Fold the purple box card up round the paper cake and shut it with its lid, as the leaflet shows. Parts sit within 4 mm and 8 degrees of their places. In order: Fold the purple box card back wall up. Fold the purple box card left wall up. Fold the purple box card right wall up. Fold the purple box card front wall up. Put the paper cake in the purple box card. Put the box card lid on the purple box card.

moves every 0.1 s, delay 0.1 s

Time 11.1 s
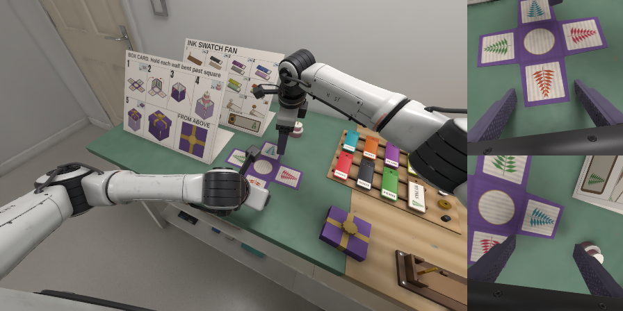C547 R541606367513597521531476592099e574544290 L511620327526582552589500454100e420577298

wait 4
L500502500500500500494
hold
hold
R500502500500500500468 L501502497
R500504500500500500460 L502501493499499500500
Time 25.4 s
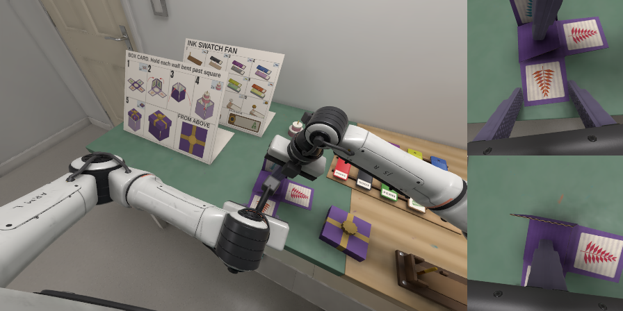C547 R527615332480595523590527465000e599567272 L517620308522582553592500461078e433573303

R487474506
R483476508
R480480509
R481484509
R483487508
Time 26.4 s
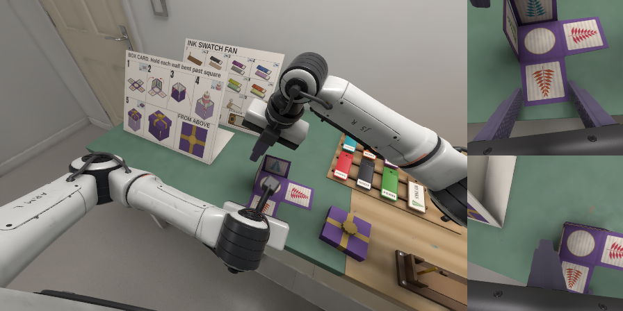C547 R513596338480595523590527465000e586557284 L517620308522582553592500461078e434573303

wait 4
R501501500
hold
hold
hold
R506500498499500500500
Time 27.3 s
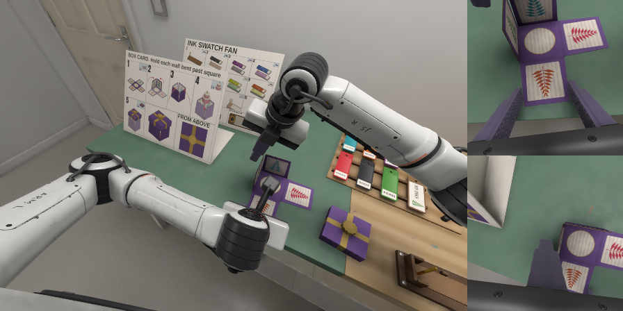C547 R513596338480595524590527465000e586557284 L517620308522582553592500461078e433573303

R513500495
R524501490498500498500
R534501486497499497500
R542501482495499497500
R547503480494499496500
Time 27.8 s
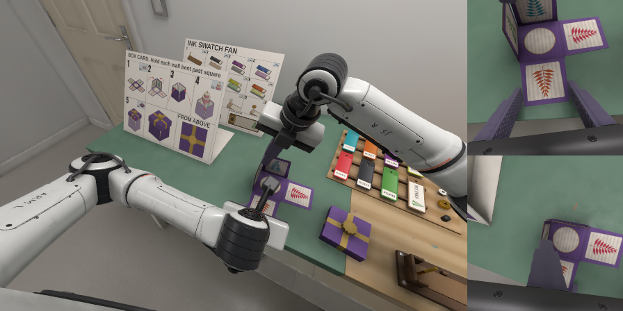C547 R523597334482596521590524465000e593557280 L517620308522582553592500461078e434573303

R547510480494499495500
R545517481493499494500
R542526482492498493500
R538532484491498493500
R533536487491499493500
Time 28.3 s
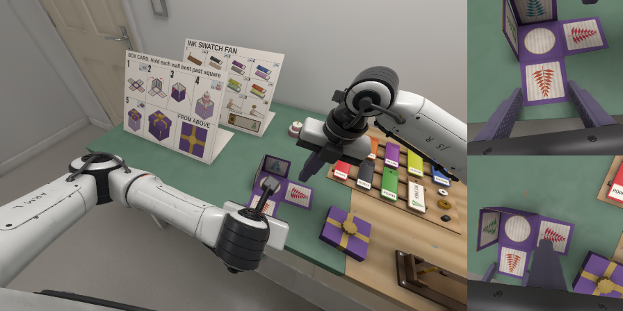C547 R547604323491599509593512465000e608558270 L516620308522582553592500461078e433573303

R528535490492499493500
R520530492494499495500
R512522495496499497500
R506514498
R501507500
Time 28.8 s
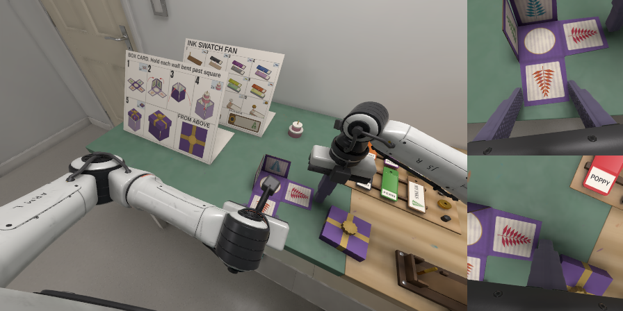C547 R561620318501600496594498466000e610562265 L516620308522582553592500461078e433573303

R497503502500500499500
R495502503
R493503503
R492502503
R493501503502500501500
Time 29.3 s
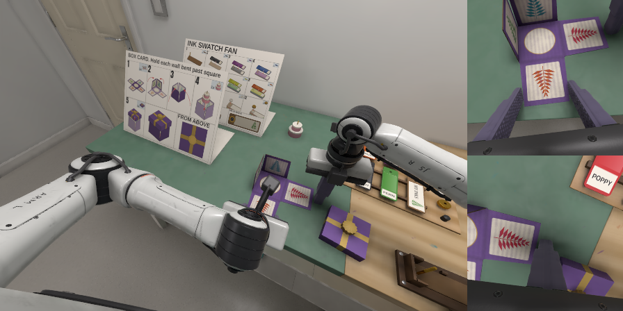C547 R561622318503600495594496466000e609562266 L516621308522582553592500461078e433573303

R496500502503500500500
R496497501508501498500
R496493500512502496500
R497489500513506496500
R496486501512509497500
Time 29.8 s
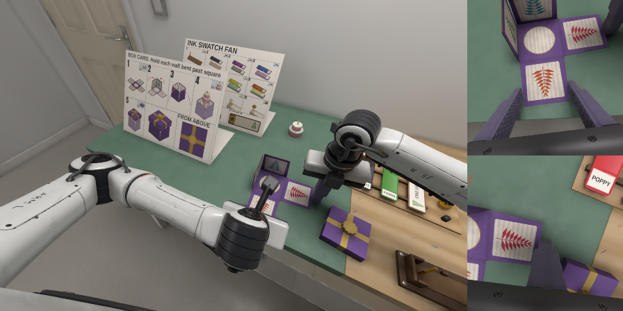C547 R559621319507600507593496464000e610562265 L516620308522582553592500462078e433573303

R494482502509509498500
R491479504505506500500
R486476506502502502500
R481476508501499504500e495482513
R474479511501496507500
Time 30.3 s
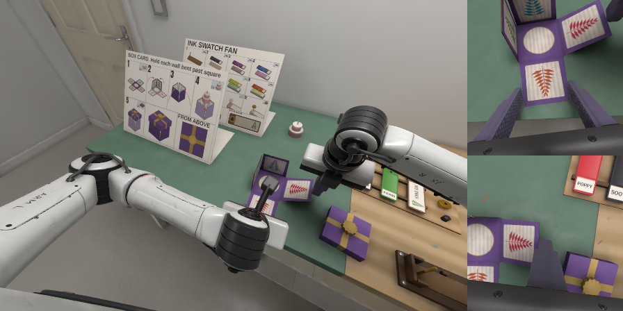C547 R556611320512597519588499453000e609560267 L516621308522582553593500462078e433573303

R468484513501494510500
R464491515502493512500
R464497516503493512500
R465507515503494512500
R468516514503494512500
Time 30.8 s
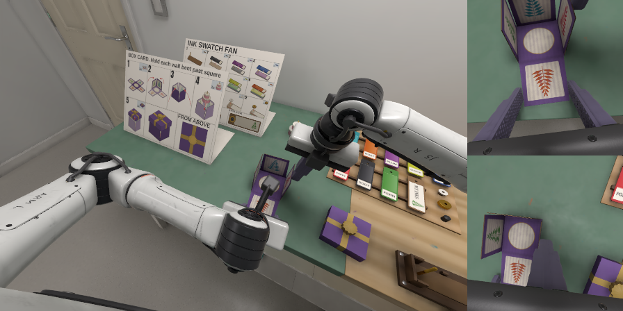C547 R540603327493597522591515462000e605557272 L516621308522582553592500462078e433573303

R475524511503495509500
R483527508502496506500
R490526505
R495521503
R498515501501500501500
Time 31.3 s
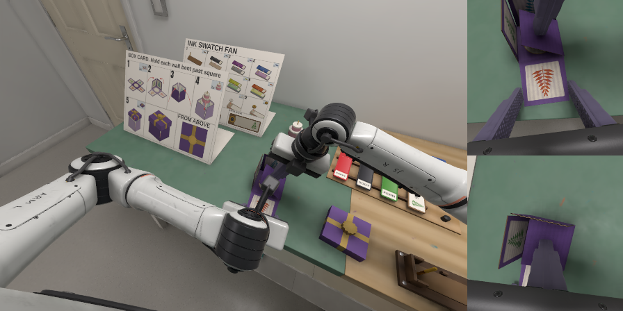C547 R528615332478594524591529470000e601565271 L516621308522582553592500461078e433573303

R501509500
R502505500
R501502500
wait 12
R501499500
R500495500
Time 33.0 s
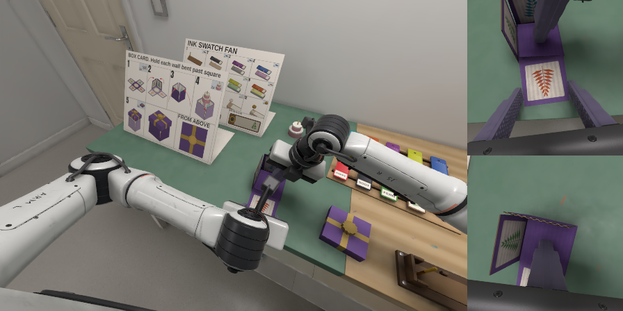C547 R527620333477594525591530471000e601568270 L516621308522582553592500461078e433573303

R501488500
R502481499
R507476497
R512474495
R517477493
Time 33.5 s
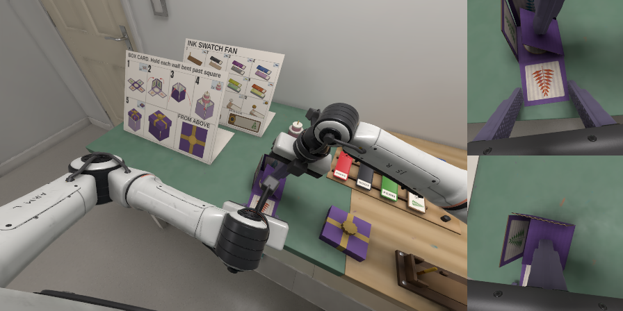C547 R529612332477594525591530470000e603564271 L516621308522582553592500461078e433573303

R520480492
R519485492
R517488493
R514488494
R511487496
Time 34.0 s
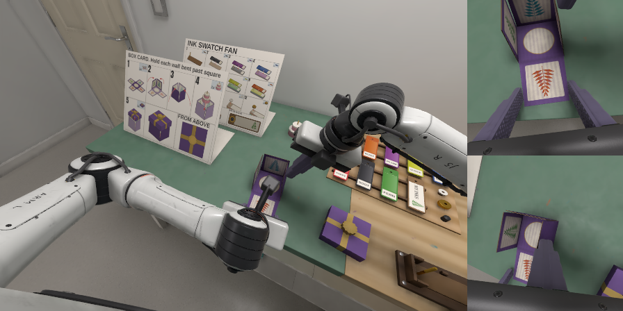C547 R538602328477594525591530470000e610560266 L516621308522582553592500461078e433573303

R506492498
R502498500
hold
hold
R499500501499498501500
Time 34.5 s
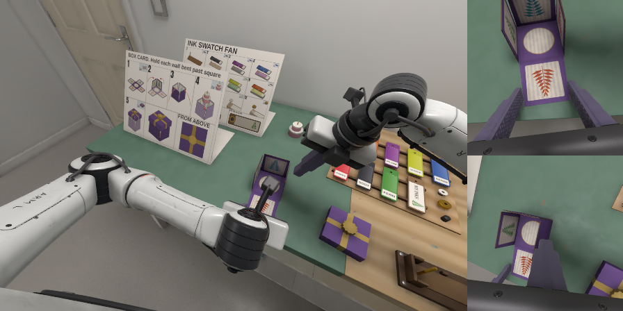C547 R541598326477594525591530470000e613558265 L516621308522582553592500461078e433573303

R498500503499495503500
R496500505498492506500
R495500505497489507500
R494499506497487508500
R494499507497486509500
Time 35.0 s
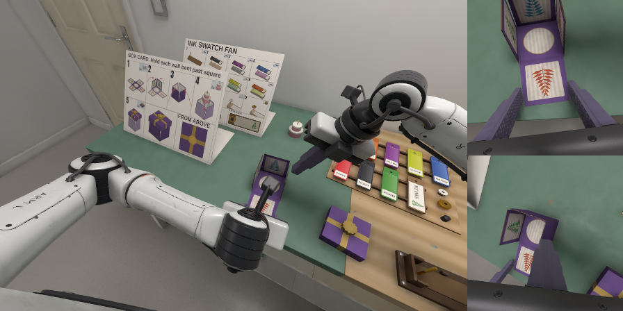C547 R540598328468593519591536480000e612558265 L516621308522582553592500461078e433573303

R495499507497486509500
R495499506497486509500
R495499505497487509500
R496500505497488508500
R497503504498491506500
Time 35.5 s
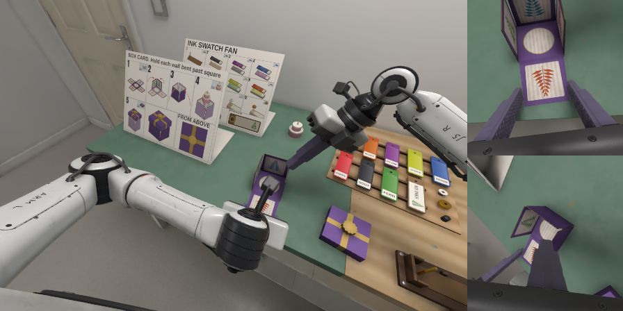C547 R537597331449586502586551501000e608560268 L516621308522582553592500461078e433573303

R498505503499494503500
R499508501499497501500
R500509501
R501507500
R502506500
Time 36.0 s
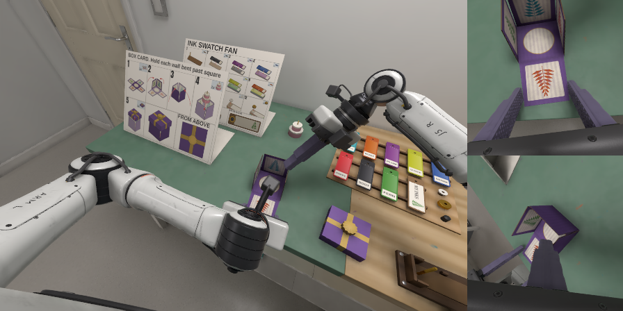C547 R536600333444583495582556508000e605561270 L516621308522582553592500461078e433573303

hold
R501506500
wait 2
L501497501499500500500
L501492502497500501500e503487507
L502485504495500502500e504477512
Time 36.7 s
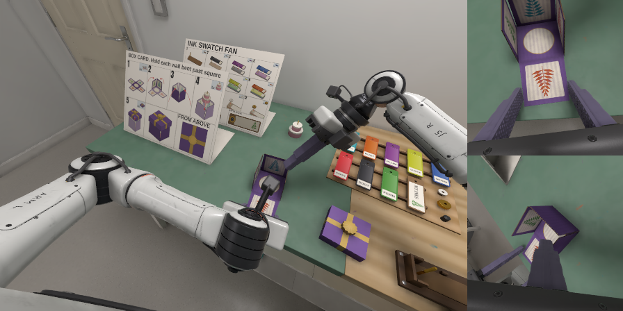C547 R536600333444582495582557509000e605562270 L516620308522582553592500461078e434573303

L503480507494500502500e504471513
L504476512494500503500e505469512
L506475515493500503500e505474509
L507479517493500503500e505481506
L507485517494500502512
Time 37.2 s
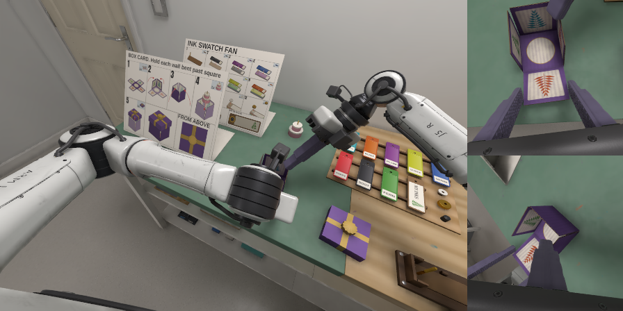C547 R536600333444582495582557508000e605562270 L518610312517589542592500461078e436559309

L505492511497500501500
hold
hold
L499501499500500500470
L494503489497500500500
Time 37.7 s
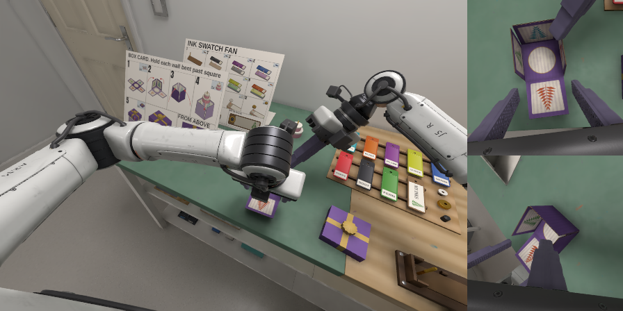C547 R536600333444582495582557508000e605562270 L520606316516592536592500461090e438555310

L489506477494500499460
L486511469495500499460
L486515466498500500460
L489520472499500500460
L492523481499500500471
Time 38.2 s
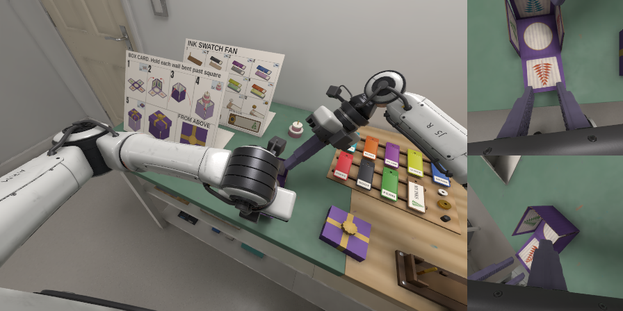C547 R536600333444582495582557508000e605562270 L514610304517594531592497461029e434560309

L498521494
L503513507
L506497515
L508483519
L509476519501500499500
